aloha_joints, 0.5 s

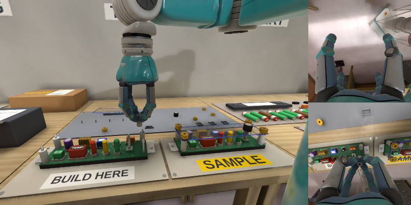R joints 79 70 -72 131 92 -84 -102, 352 -235 945, 2 0 -100, -100 1 -2, 6, tips 0 -9 122, 10 0 122, 0 10 122, -10 0 122. L joints 87 103 -52 119 -59 108 -46, 311 398 1148, 0 0 -100, 0 -100 0, 126, tips 0 73 123, 73 0 123, 0 -73 123, -73 0 123. Torso joints 419. Base. Head -46 17. Camera 142 -67 1057, 67 -69 -29, -72 -70 0
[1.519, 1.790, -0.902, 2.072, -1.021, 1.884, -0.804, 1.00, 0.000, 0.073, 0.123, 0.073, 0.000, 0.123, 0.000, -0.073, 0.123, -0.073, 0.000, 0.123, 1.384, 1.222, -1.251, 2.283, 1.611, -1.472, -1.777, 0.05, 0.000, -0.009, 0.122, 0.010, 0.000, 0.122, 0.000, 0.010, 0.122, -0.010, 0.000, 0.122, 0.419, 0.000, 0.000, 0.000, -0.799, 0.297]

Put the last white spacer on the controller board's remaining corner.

[1.519, 1.790, -0.902, 2.073, -1.021, 1.884, -0.804, 1.00, 0.000, 0.073, 0.123, 0.073, 0.000, 0.123, 0.000, -0.073, 0.123, -0.073, 0.000, 0.123, 1.362, 1.191, -1.265, 2.364, 1.574, -1.463, -1.706, 0.00, 0.000, 0.003, 0.115, -0.008, 0.000, 0.111, 0.000, -0.009, 0.110, 0.009, 0.000, 0.111, 0.419, 0.000, 0.000, 0.000, -0.798, 0.297]
